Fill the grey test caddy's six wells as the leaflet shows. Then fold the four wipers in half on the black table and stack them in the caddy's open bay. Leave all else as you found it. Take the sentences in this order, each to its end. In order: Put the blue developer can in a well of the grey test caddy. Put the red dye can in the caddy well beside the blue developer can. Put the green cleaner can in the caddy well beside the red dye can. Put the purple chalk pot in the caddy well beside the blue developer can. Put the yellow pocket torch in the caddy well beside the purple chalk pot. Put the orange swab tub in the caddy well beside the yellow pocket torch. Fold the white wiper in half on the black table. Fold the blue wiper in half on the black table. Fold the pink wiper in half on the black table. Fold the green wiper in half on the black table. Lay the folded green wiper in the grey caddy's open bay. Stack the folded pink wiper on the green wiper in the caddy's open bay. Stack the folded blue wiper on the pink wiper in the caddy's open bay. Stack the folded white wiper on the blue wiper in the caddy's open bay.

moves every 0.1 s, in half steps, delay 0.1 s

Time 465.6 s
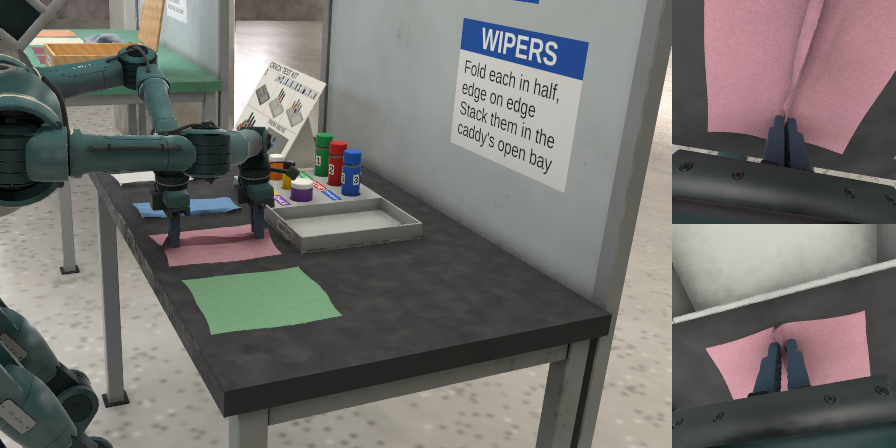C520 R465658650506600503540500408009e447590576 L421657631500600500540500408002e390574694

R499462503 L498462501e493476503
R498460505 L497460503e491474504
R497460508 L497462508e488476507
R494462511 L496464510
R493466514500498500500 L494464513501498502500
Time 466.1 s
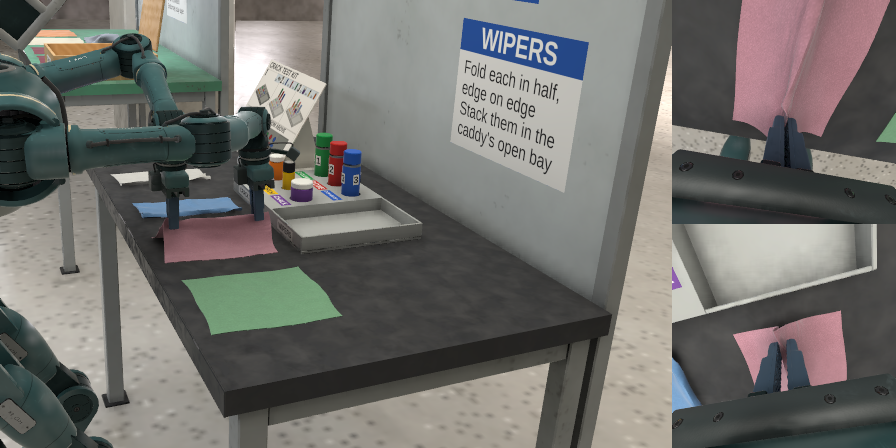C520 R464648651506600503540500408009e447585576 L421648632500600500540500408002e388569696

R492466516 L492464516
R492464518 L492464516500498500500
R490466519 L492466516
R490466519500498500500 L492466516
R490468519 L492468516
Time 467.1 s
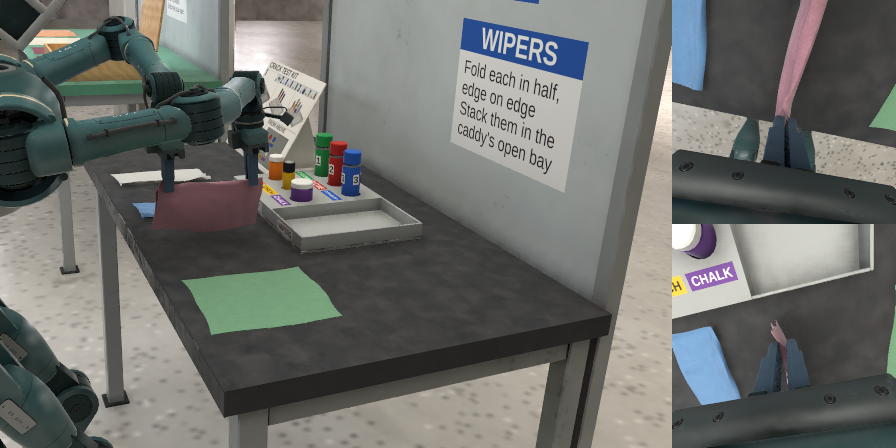C520 R460632659506600503541500409009e442577585 L417631640500600500542500409002e379561703

L500500500
hold
hold
R500500500
hold
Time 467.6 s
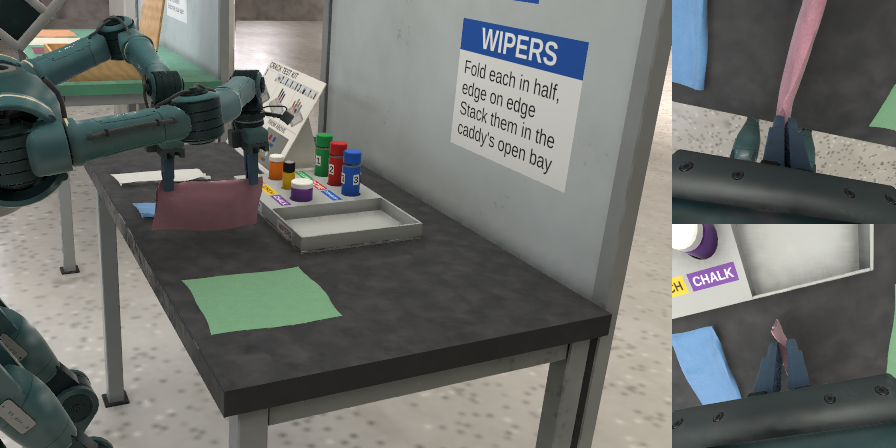C520 R460632659506600503541500409009e442578585 L417631640500600500542500409002e379561703

hold
hold
hold
hold
hold
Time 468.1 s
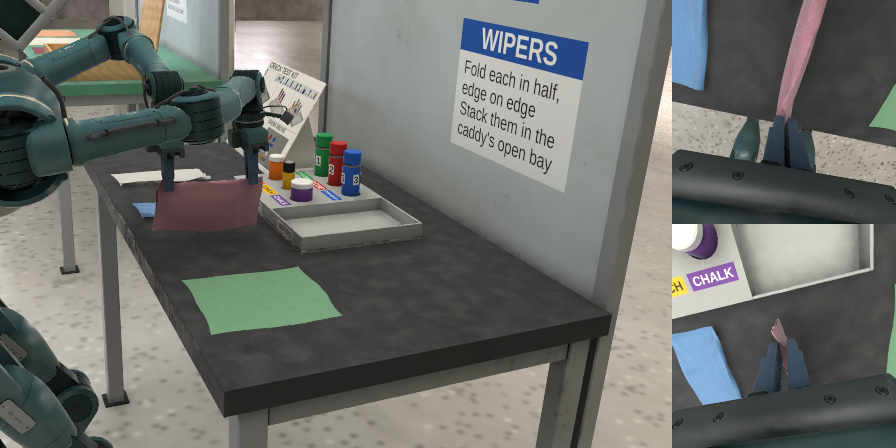C520 R460632659506600503541500409009e442578585 L417631640500600500542500409002e379561703

hold
hold
hold
hold
hold
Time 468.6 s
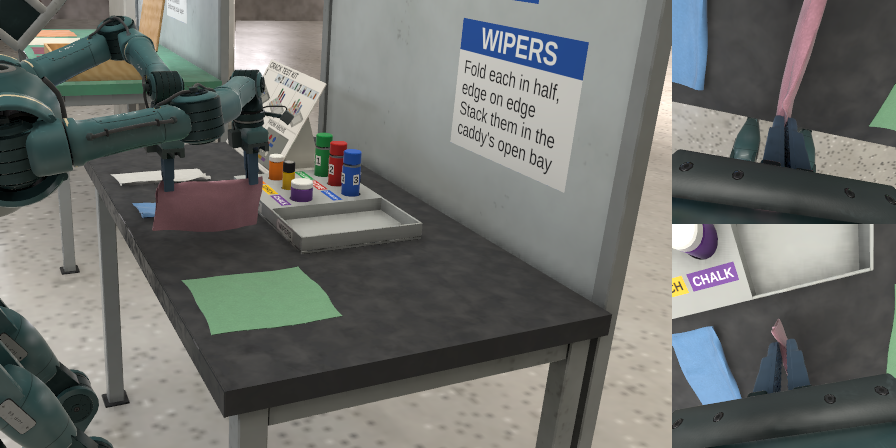C520 R460632659506600503541500409009e442578585 L417631640500600500542500409002e379561703

R501504497 L501504497
R503508492 L503508492
R506514487 L506514487
R508518482 L508518484
R511520478 L510520481
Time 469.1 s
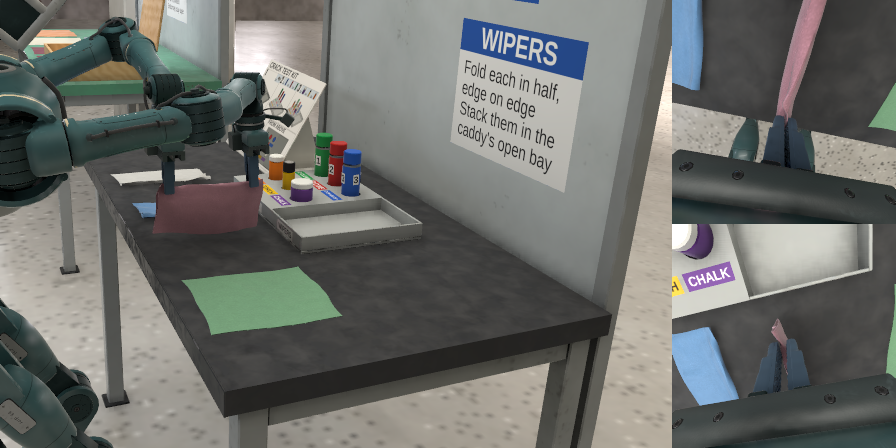C520 R461634658506600503541500409009e444579582 L418633638500600500542500409002e382563701

R513522478 L511522478e520504479
R513522478 L510524477
R511522478 L510522477
R511522478 L510522477
R510522477 L513520478
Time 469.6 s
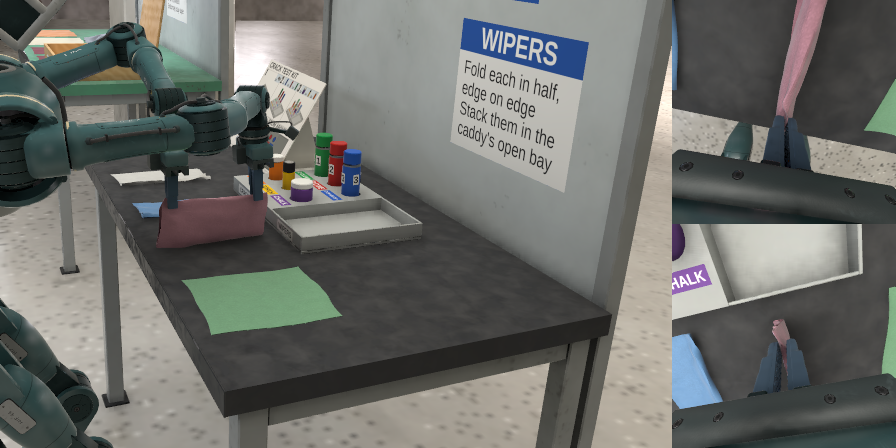C520 R464639652506600503541500409009e446581577 L421639632500600500542500409002e386564696

R512522476 L512522476
R512520476 L510522477
R513522478 L511522478
R511522478 L511522478
R511522478 L511522478
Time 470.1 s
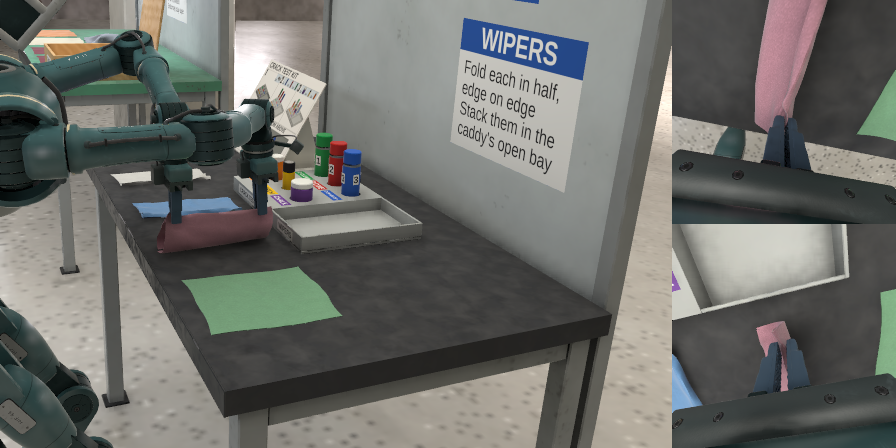C520 R467646645506600503541500409009e449584570 L424645626500600500542500409002e392569689

R511522478 L510522477
R511524478 L510524477
R511526478 L509524479
R509526479 L510524481
R509524479 L509526479
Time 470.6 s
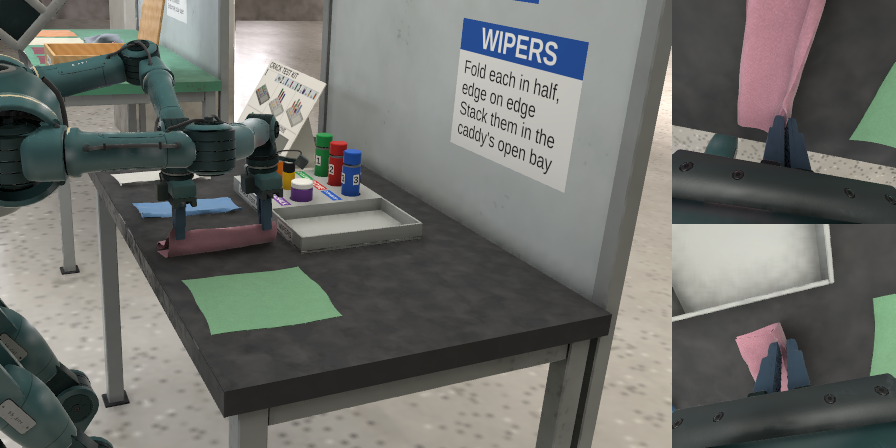C520 R469652640506600503541500409009e450587566 L426651620500600500542500409002e396572684

R511522478 L511524478
R511522478 L511520478
R513518478 L510516477
R511514478 L510514477
R508508482 L508510482
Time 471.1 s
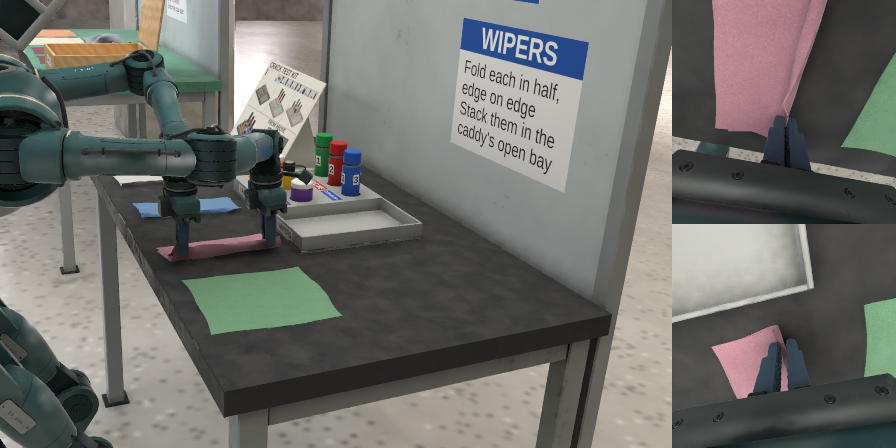C520 R472658634506600503541500409009e451590561 L429657614500600500542500409002e399576678

R506506489 L506506489
L502502495
R501500497
hold
R500500500
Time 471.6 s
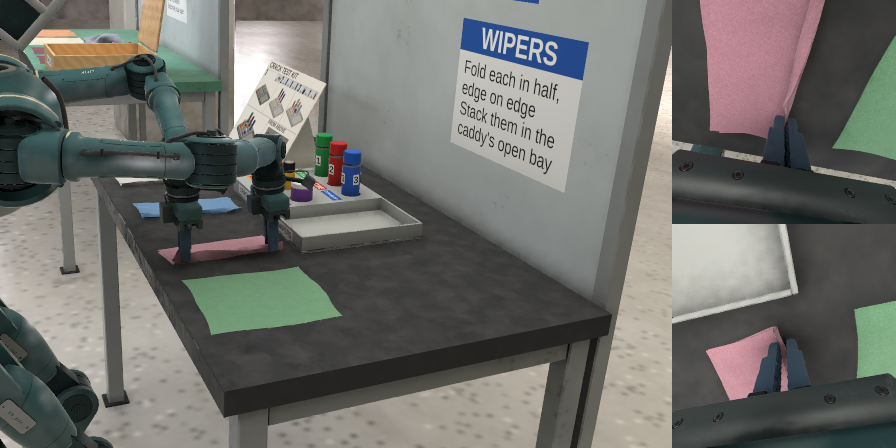C520 R473659631506600503541500409009e451590558 L430658611500600500542500409002e400578675

hold
hold
R500500500500500500540 L500500500500500500540
R500500500500500500540 L500500500500500500540
R500500500500500500537 L500500500500500500540
L500500500500500500536
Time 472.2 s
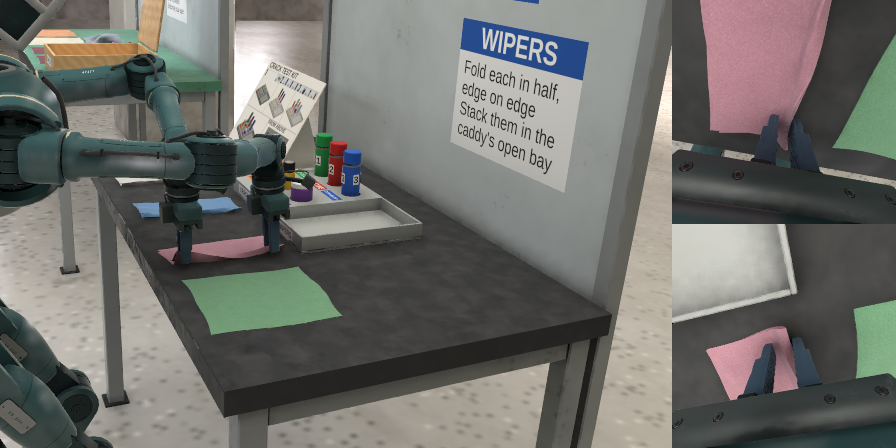C520 R473659631506600503541500409031e451590558 L430658611500600500542500409023e400578675

hold
hold
hold
hold
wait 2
R500492500 L500492500
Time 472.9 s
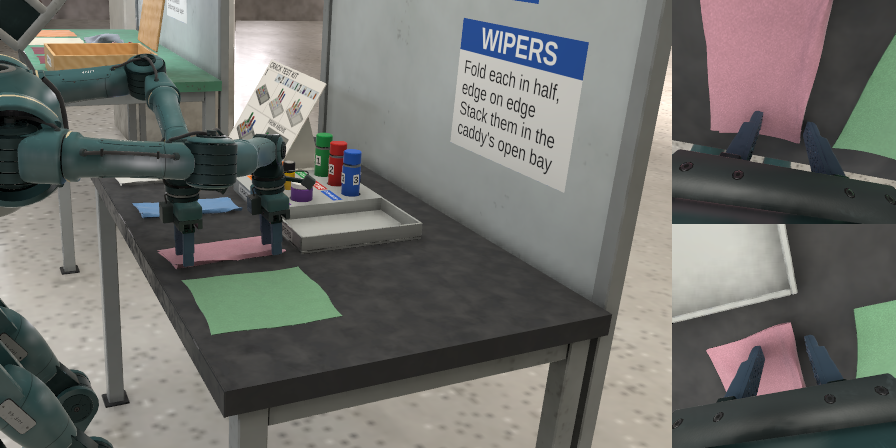C520 R473659631506600503541500409050e451590558 L430658611500600500542500409050e400578675

R500482500 L500482500
R499468503 L499470503
R498460505 L498462505e492470507
R492458516 L493458516
R487462527 L487462527
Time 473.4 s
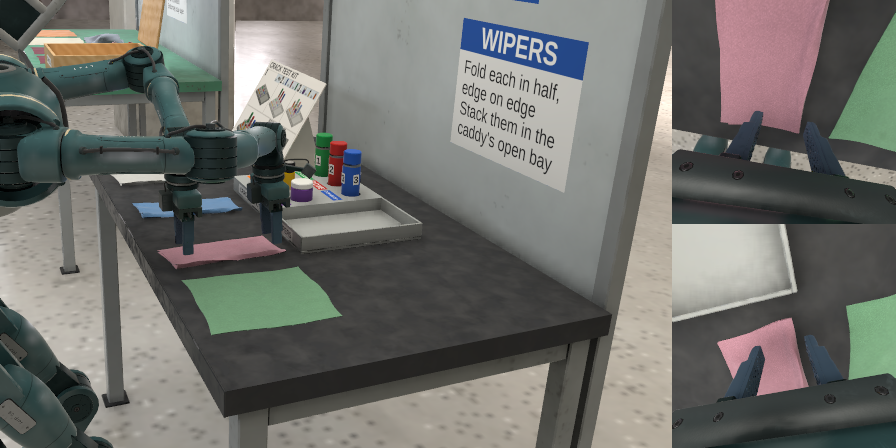C520 R473651633506600503541500409050e451586559 L430650613500600500542500409050e398572678

R485468532 L485466532
R485472532 L485472532
R486478525 L489480526
R492486516 L492486518
R497494508
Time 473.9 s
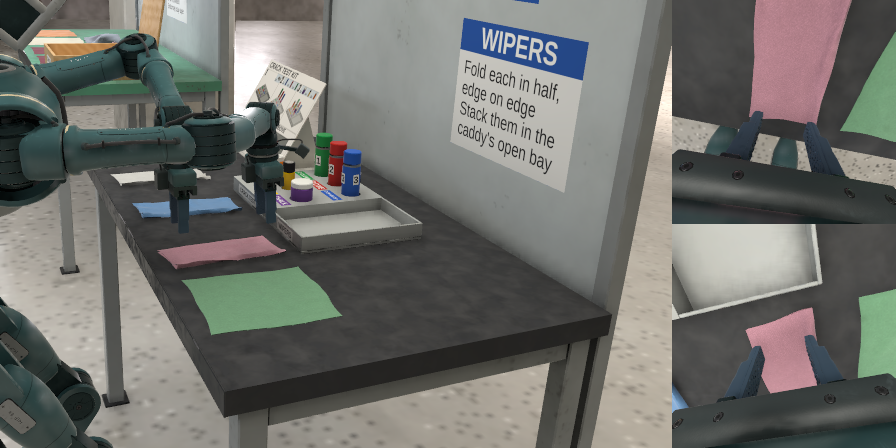C520 R469644640506600503541500409050e450583565 L426644620500600500542500409050e395568684

hold
R500500500
hold
hold
B500498500
B500494500
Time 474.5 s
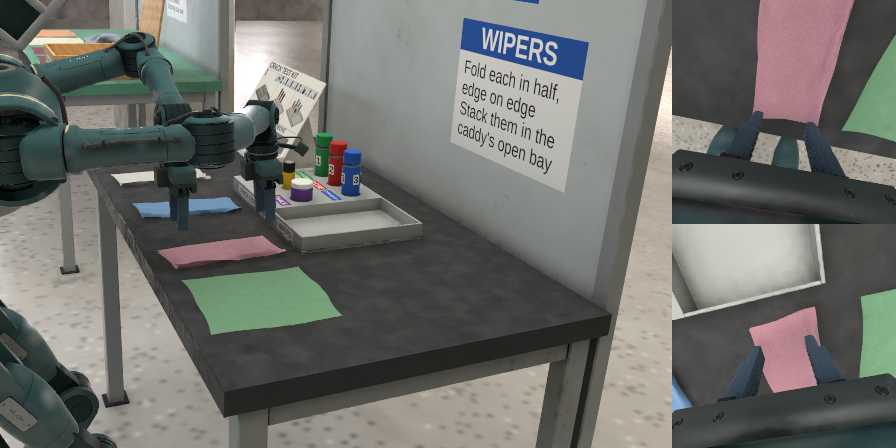C520 R469644640506600503541500409050e450583565 L426643620500600500542500409050e394568685

L500500500 B499489500
B499485500
B499480500
B499477500
B499473500
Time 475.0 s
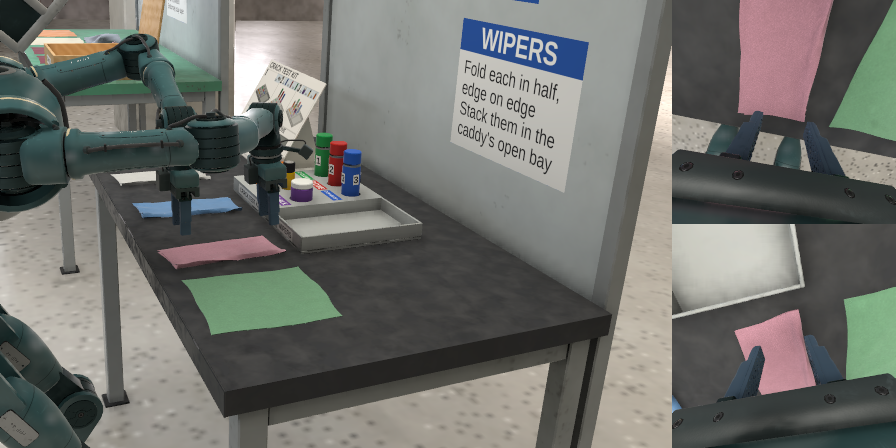C520 R473644632506600503541500409050e453583557 L430643612500600500542500409050e397568677

B499470500
B499468500
B499466500
B499464500
B498463500
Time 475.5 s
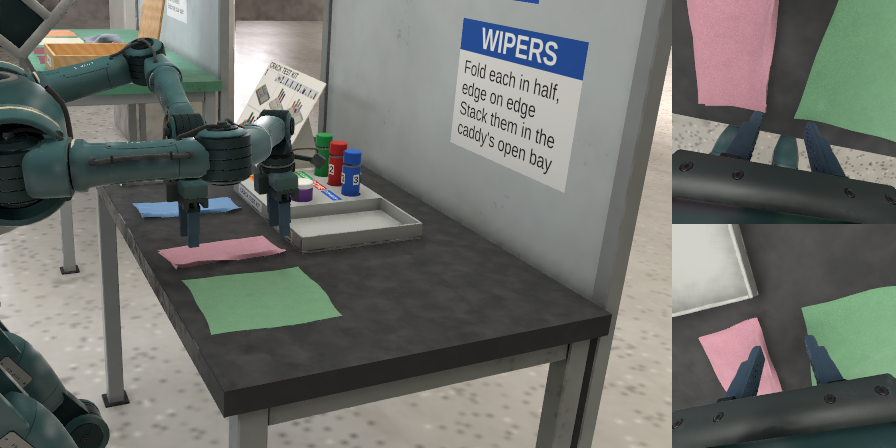C520 R479644615506600503541500409050e460583541 L436643596500600500542500409050e404568660

B498462500
B498462501
B499463501
B499465500
B499466500
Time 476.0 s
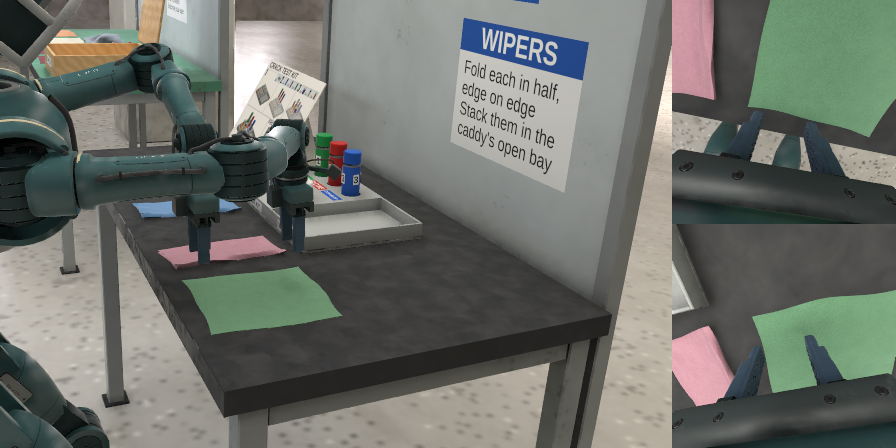C520 R487644597506600503541500409050e468583522 L444643577500600500542500409050e412568642

B498468500
B498471500
B499474500
B500477500
L500500500 B499481500
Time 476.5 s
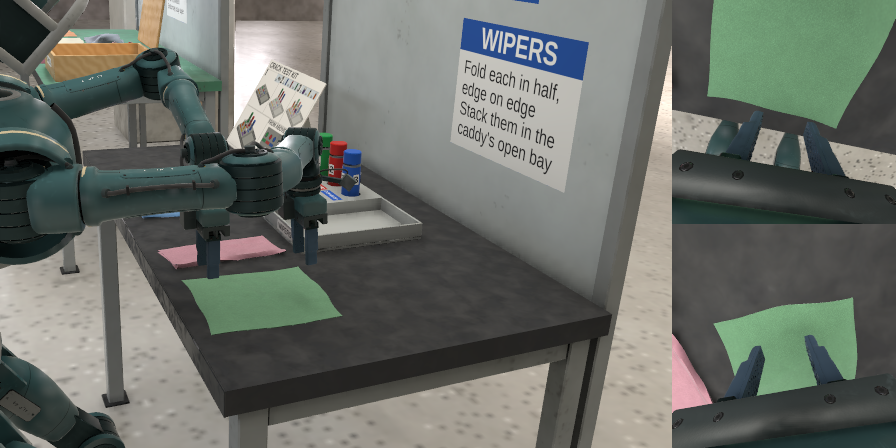C520 R493644582506600503541500409050e474583508 L450643563500600500542500409050e418568628

B499485500
B500490500
B500494500
hold
hold
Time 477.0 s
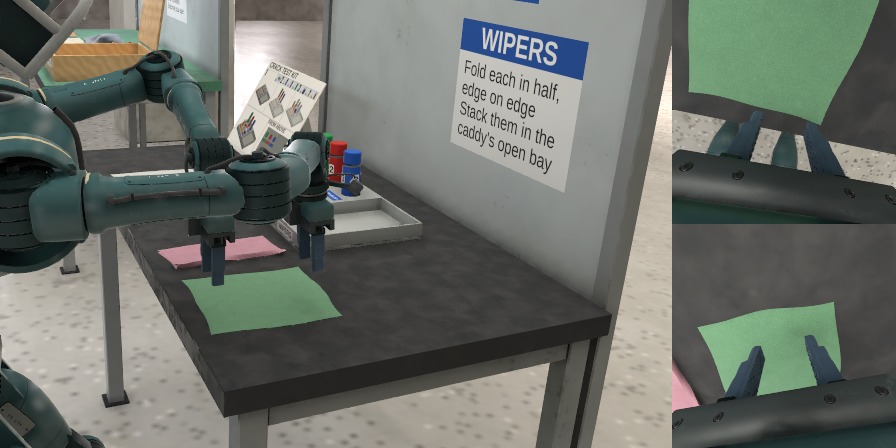C520 R495644578506600503541500409050e476583503 L452643558500600500542500409050e419568623

hold
hold
hold
hold
R500504504 L500504504
R499512509500502500500 L498510512500502500500
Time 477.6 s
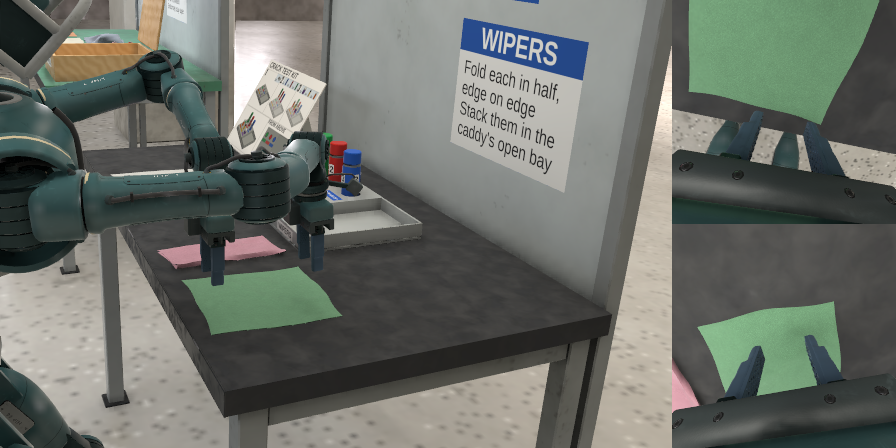C520 R495644578506600503541500409050e476583504 L452643558500600500542500409050e419568623

R498520516 L497520519500504500500
R498526520500504500500 L495526526500504500500
R499530524500504500500 L495530530500504500500
R499534524500504500500 L493532531500504500500
R498536520500504500500 L496534528500504500500
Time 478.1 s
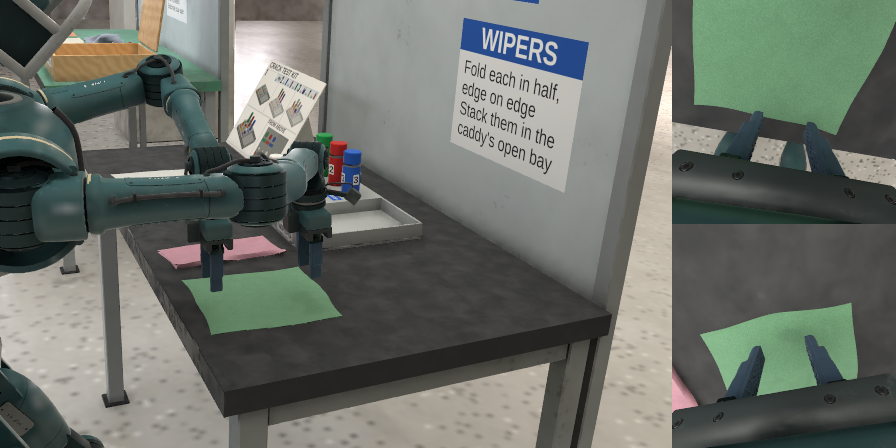C520 R494651583506600502538500408050e474587510 L450650565500600500538500408050e417571628

R498538516 L498538520
R499538509502502499500 L498540512500502500500
R502534504 L498536505
R502526499 L500528500
R500518500 L500520500
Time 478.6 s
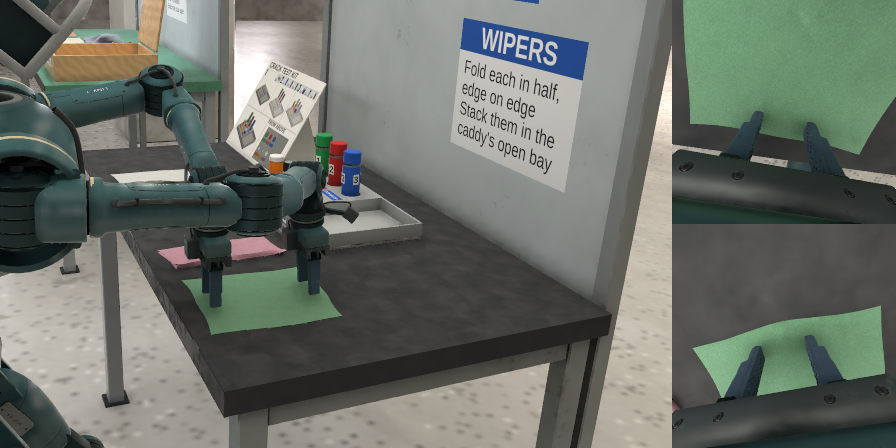C520 R494661586506600503537500407050e473592512 L450660568500600500537500407050e418576630

L500510500
hold
R500504500
hold
R500504500500500500496 L500504500500500500495
hold
L499504503501500502500
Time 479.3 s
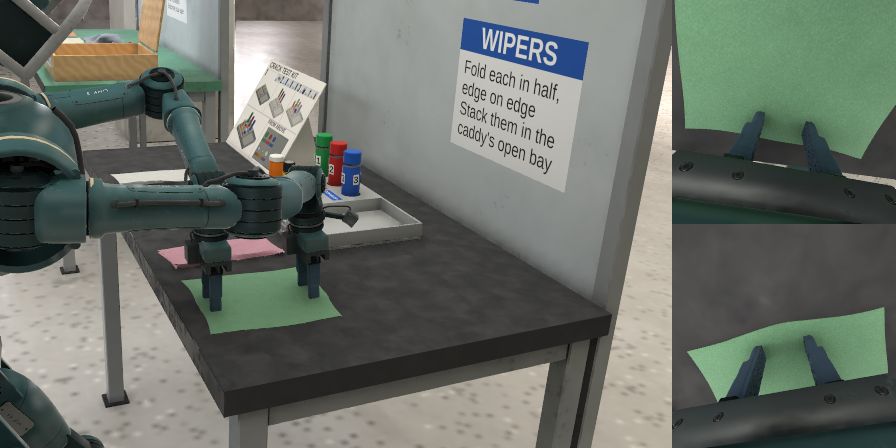C520 R494661585507600503537500407046e473593513 L450661568501600500537499407046e418577630

L499504503
hold
R498502501500500500495 L499504503500500500496
hold
hold
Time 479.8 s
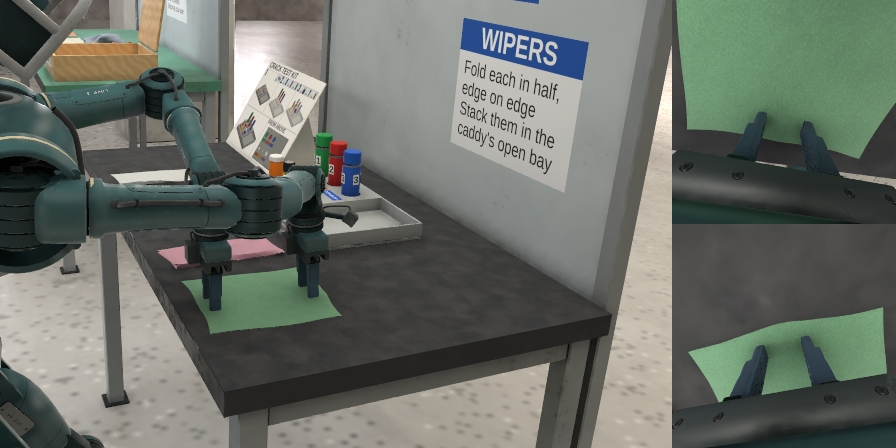C520 R494661585507600502537500407041e473593513 L450661568500600499537499407042e417577630

hold
R501502502501500502496 L500504500501500502496
hold
hold
hold
R500502500500500500496 L498504501502500499496
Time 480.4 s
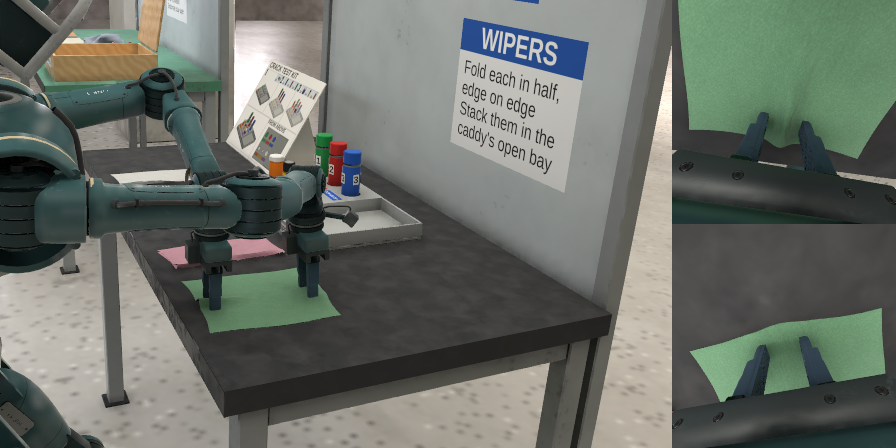C520 R494661586506600502537500407038e473593513 L450661568500600500537500407038e418577630

hold
L499504503
hold
R500502500500500500496 L499504503501500502495
hold
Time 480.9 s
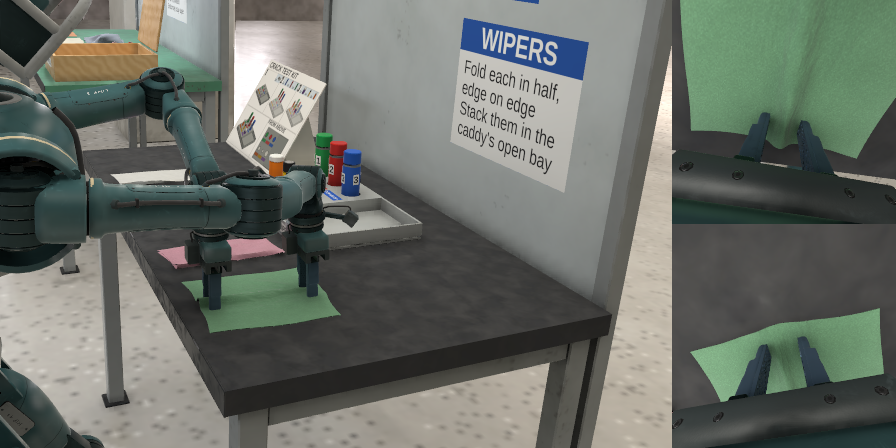C520 R494661585507600502537500407030e473593513 L450661568500600500537500407030e418577630

hold
hold
R501502502500500500495 L499504503500500500496
hold
hold
hold
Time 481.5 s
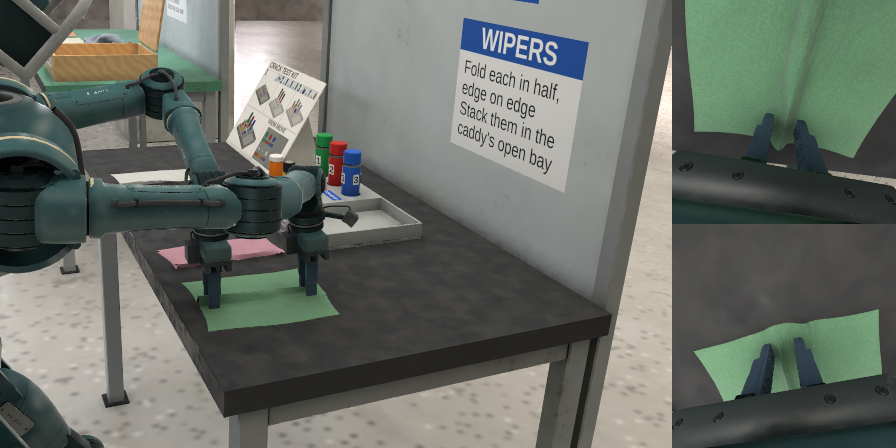C520 R494661586507600502537500407025e473593513 L450661568500600499536499407026e418577630

R500502500500500500497 L500504500501498502496
R500502500500500500497
L500504500500500500500
hold
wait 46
R500504500500500500495 L500504500500500500495
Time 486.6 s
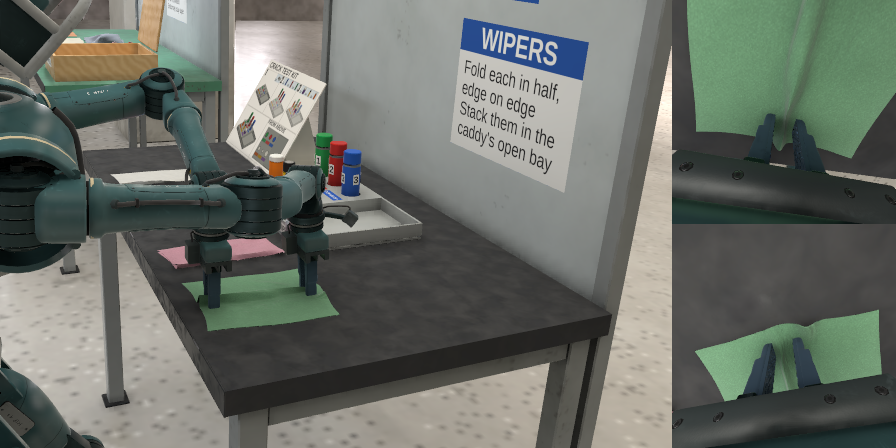C520 R494661586507600502537500407022e473593513 L450661568500600499537499407022e418577630

hold
hold
hold
R500502500500500500496 L499504503500500500496
hold
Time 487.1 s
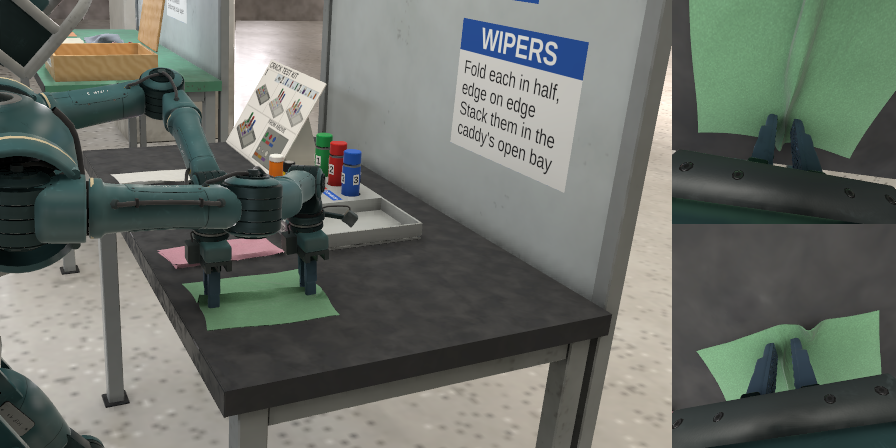C520 R494661586507600503537500407014e473593513 L450661568500600499537499407014e418577630

hold
hold
R502504499500500500493 L500504500503500501493
R502504499500500500493 L500504500503500501493
hold
R500504500500500500495 L499504503500500500495
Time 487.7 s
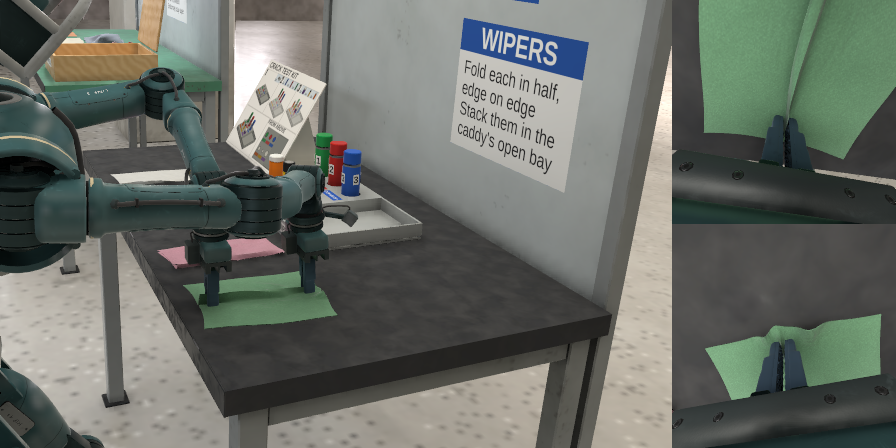C520 R494661586507600503537500407005e473593513 L450661568500600500537500407004e418577630

hold
hold
hold
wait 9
R500498500 L498498501
R499490498 L498490501
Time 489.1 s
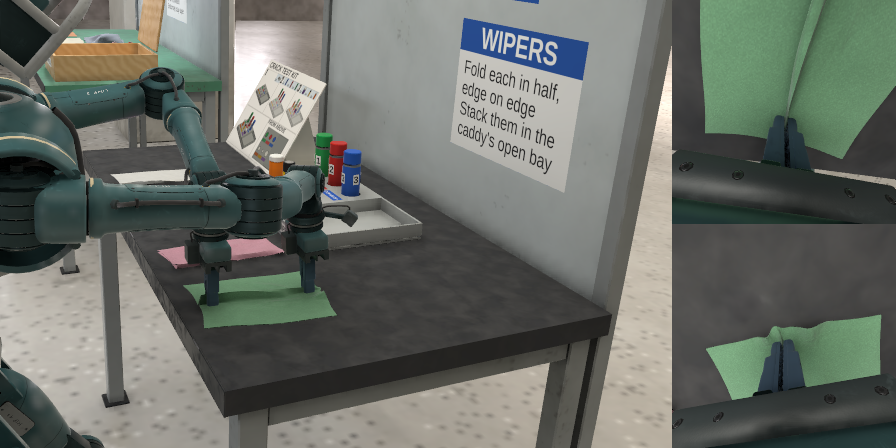C520 R494661586507600503537500407002e473592513 L450660568500600500536500407002e418577630

R500478500 L500480500
R500468500 L500470500
R500464500 L500464500
R501462502 L500462500
R500462504 L499464503e491472504
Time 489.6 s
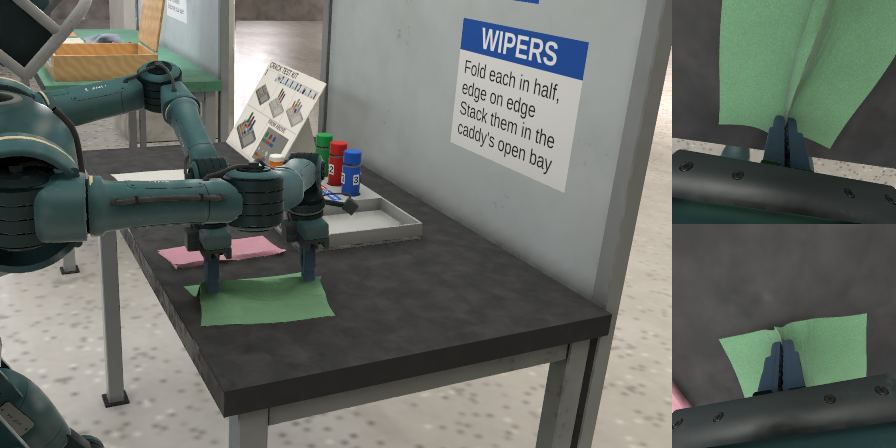C520 R494653586507600503537500407002e473588512 L450653568500600500536500407002e416573631

R496462506 L498464505e490474506
R495464509498498501500 L497464508498498501500
R494464513 L495464509
R493466516500498500500 L494466511501496502500
R492466516500496500500 L494464511
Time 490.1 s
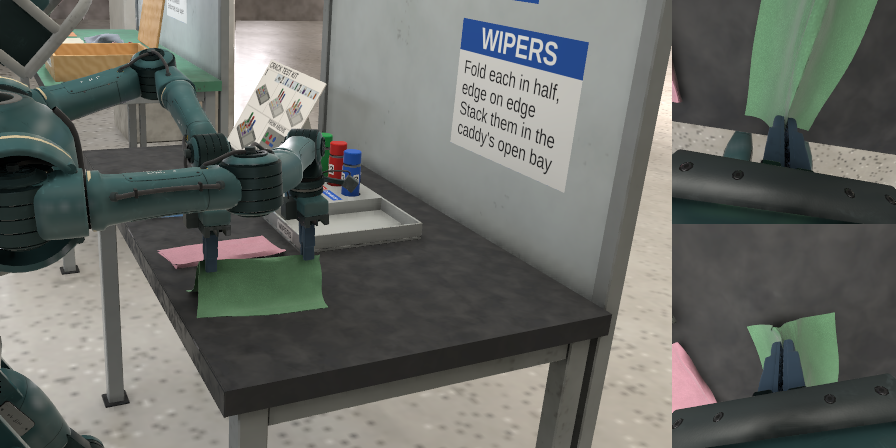C520 R493643589507600502538500407002e472583514 L449643570500600500538500408002e413567633

R492466516 L494464513500498500500
R492466516500498500500 L493466514500498500500
R490466519500496500500 L493466516500496500500
R492466518 L493466514
R492468516500498500500 L494468513500498500500
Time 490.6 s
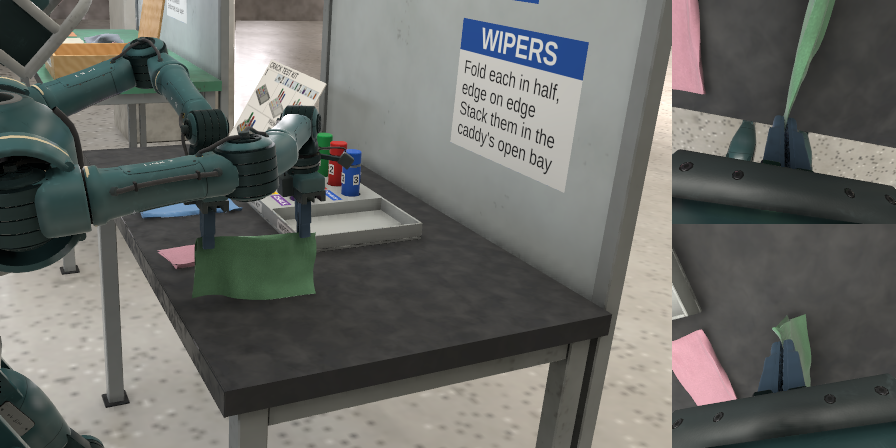C520 R490634593506600502541500409002e470579519 L447633574500600500540500409002e408563637

R493472514 L494472511500498500500
R496480510502498499500 L495478509
R497486508 L498486505
L499494503
R500498500 L500498500500498500500
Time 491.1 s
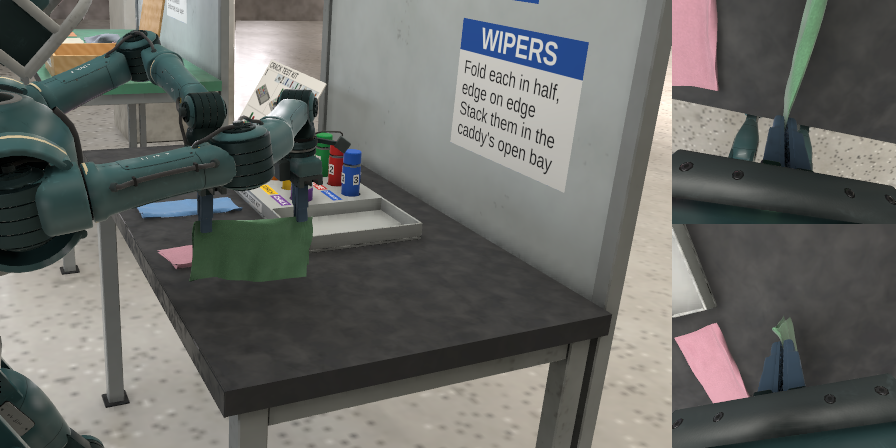C520 R489629596507600503541500409002e468577521 L446628576500600500541500409002e406561639

hold
hold
hold
hold
hold
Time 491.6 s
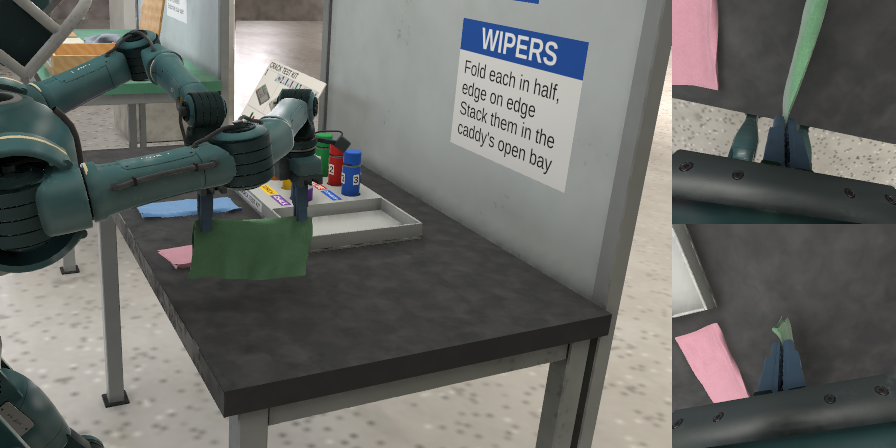C520 R489629596507600503541500409002e468577521 L446628576500600500542500409002e406561639

hold
hold
hold
hold
hold
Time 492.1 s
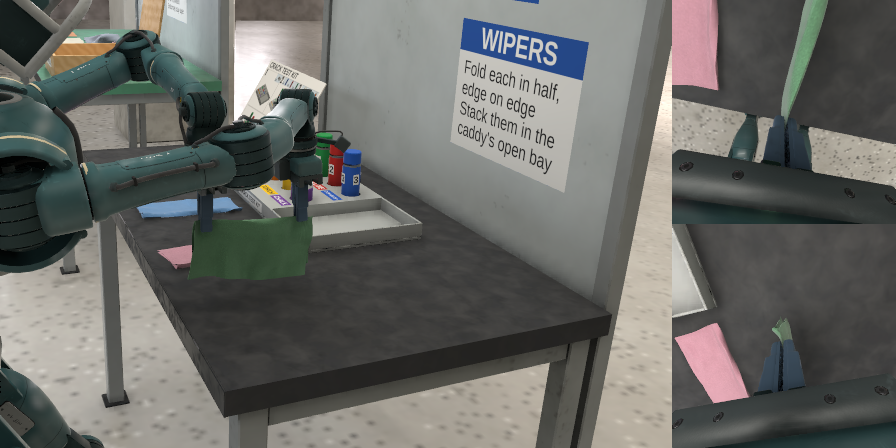C520 R489629596507600503541500409002e468577521 L446628576500600500542500409002e406561639

hold
hold
hold
hold
hold
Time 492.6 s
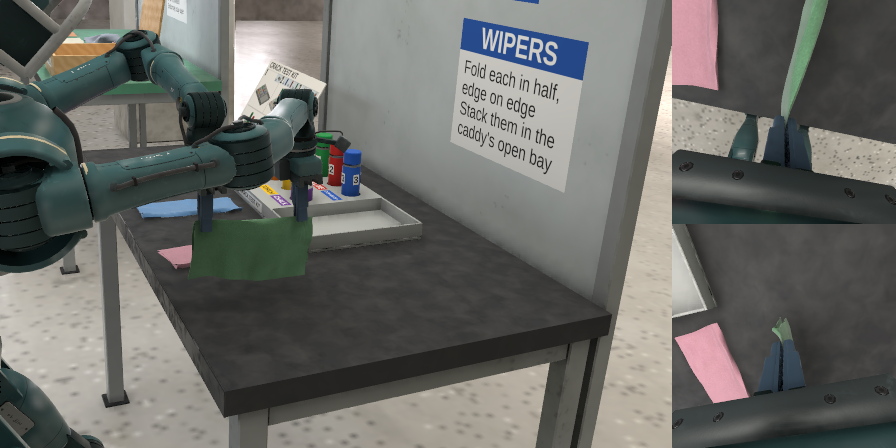C520 R489629596507600503541500409002e468577521 L446628576500600500542500409002e406561639

hold
hold
hold
hold
hold
hold
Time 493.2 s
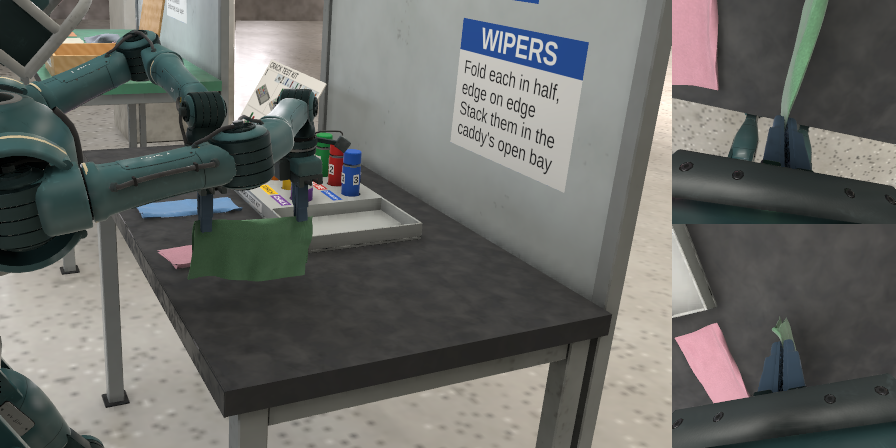C520 R489629596507600503541500409002e468577521 L446628576500600500542500409002e406561639

hold
hold
R501504497 L501504497
R504510494 L502510495
R506516489 L506518489e509500490
R507522486 L507522486
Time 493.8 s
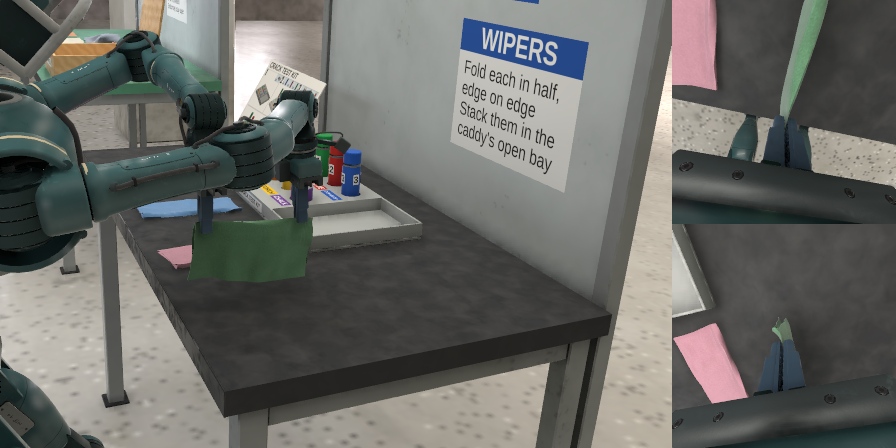C520 R490630595507600503541500409002e469578520 L447629575500600500542500409002e407561637

R508526484 L508524484
R510528481 L510528481
R510528481 L510528481
R509528479 L509528479
R511526478 L511526478
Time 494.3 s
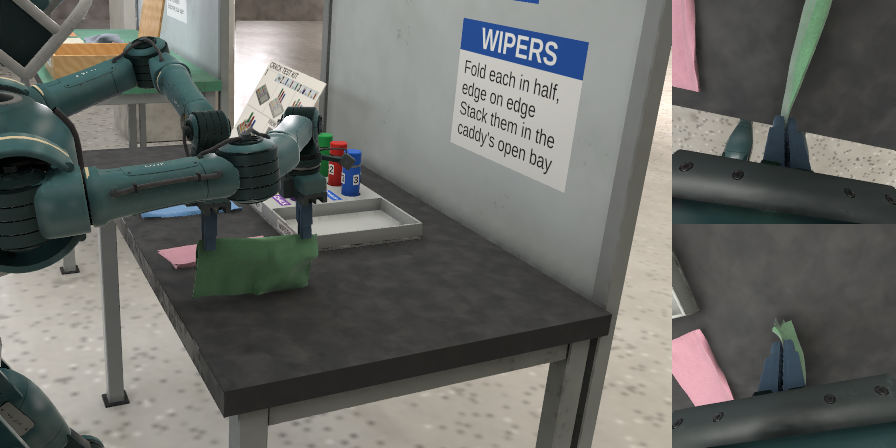C520 R492636591507600503541500409002e471580516 L449636571500600500542500409002e411563634

R513524478 L510524477
R512522476 L512522476
R512522476 L512522476
R512522476 L511522474
R512524476 L512522476
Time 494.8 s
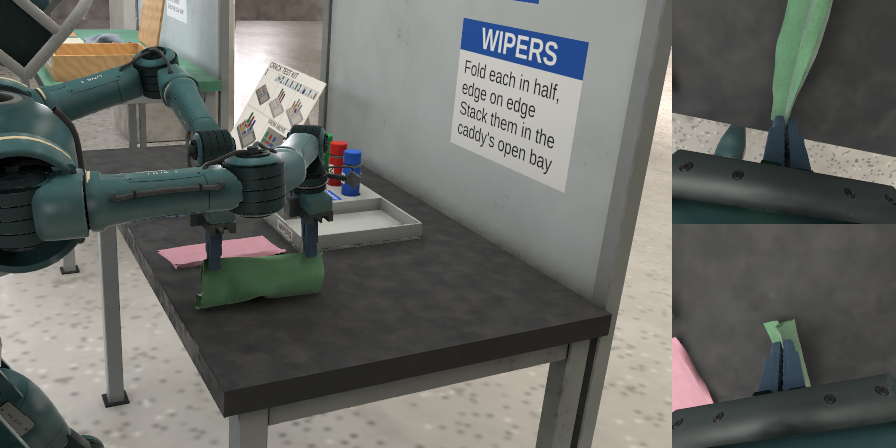C520 R495644584507600503542500409002e474584508 L452643564500600500542500409002e417568627

R510524477 L510524477
R512524476 L510524477
R511526478 L511526478
R511526478 L511526478
R511526478 L511526478
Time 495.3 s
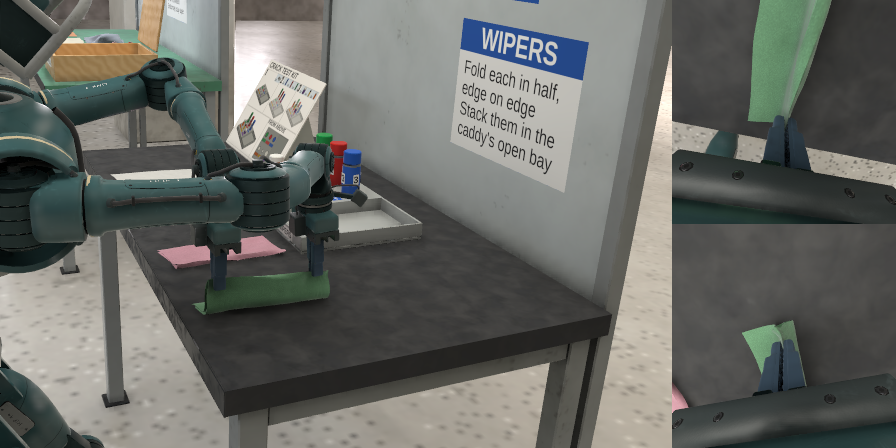C520 R498651577507600503542500409002e476587503 L455650558500600500542500409002e422573621

R511524478 L511526478
R511524478 L510524477
R513524478 L510522477
R512520476 L512518476
R512514476 L512514476
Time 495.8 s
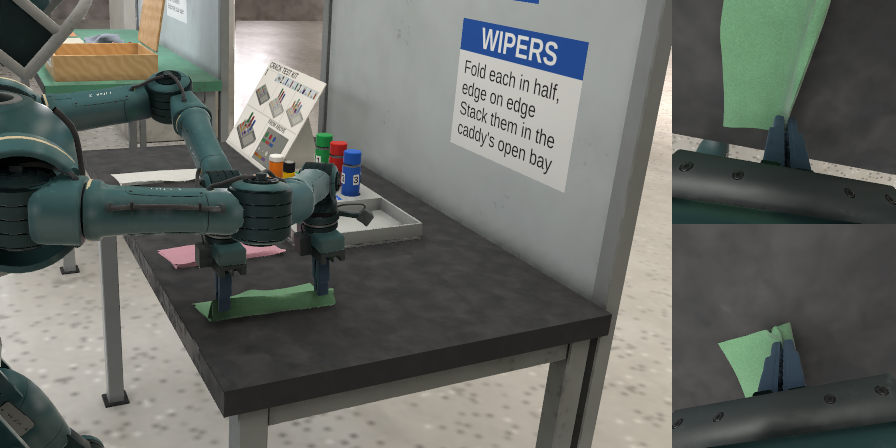C520 R501657571507600503542500409002e477590498 L458656551500600500542500409002e425577614

R510508481 L508510482
R506506489 L504506488
R502504495 L502502495
hold
hold
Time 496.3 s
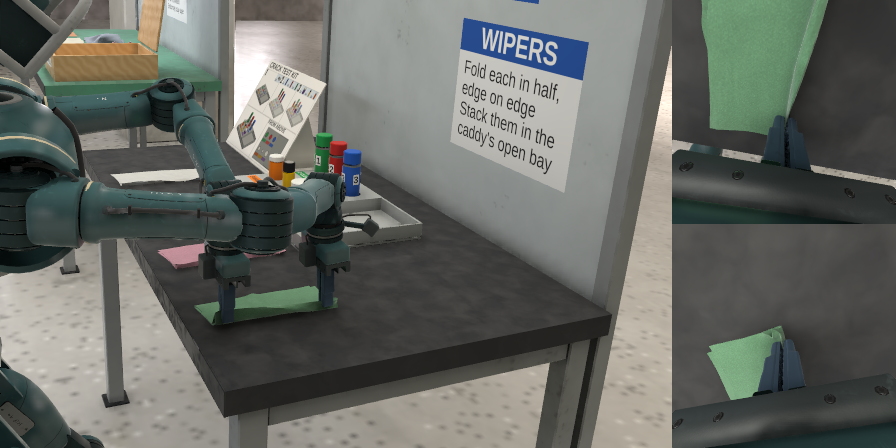C520 R502659568506600503542500409002e477591495 L459658548500600500542500409002e426578611

hold
hold
R500500500500500500540 L500500500500500500540
R500500500500500500540 L500500500500500500540
R500500500500500500540 L500500500500500500540
R500500500500500500537 L500500500500500500538
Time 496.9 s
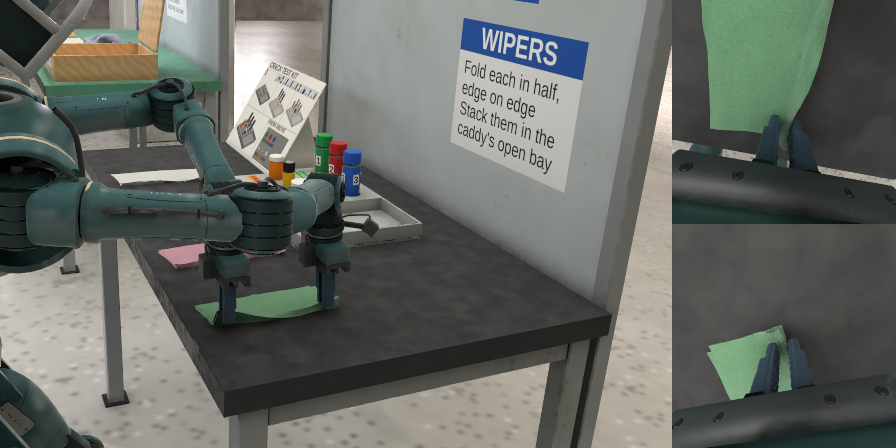C520 R502659567507600503542500409022e477591495 L459658548500600500542500409021e426579611

hold
hold
hold
hold
hold
